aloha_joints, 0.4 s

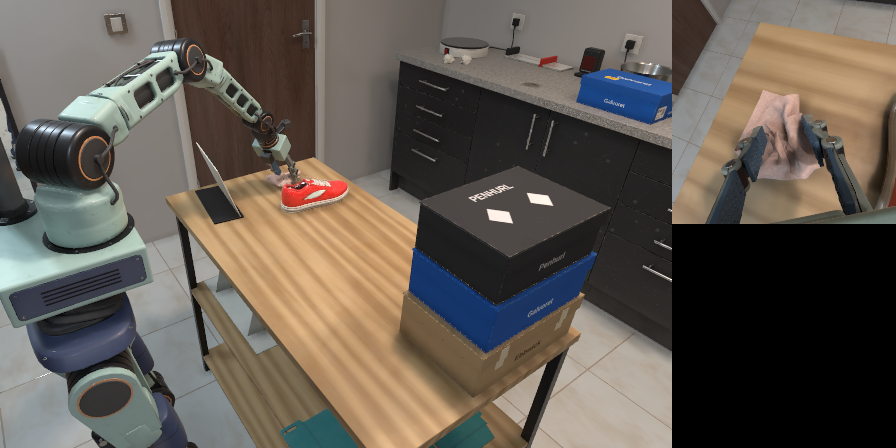R joints -41 74 -11 61 26 14 -16, 667 451 38, 45 30 -84, 55 -83 0, 52. Torso joints 452. Base. Camera -19 -844 762, 48 70 -53, 83 -56 2
[-0.717, 1.298, -0.184, 1.056, 0.457, 0.243, -0.283, 0.37, 0.452, 0.000, 0.000, 0.000]

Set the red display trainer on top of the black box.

[-0.717, 1.203, -0.173, 1.160, 0.450, 0.230, -0.296, 0.61, 0.452, 0.000, 0.000, 0.000]
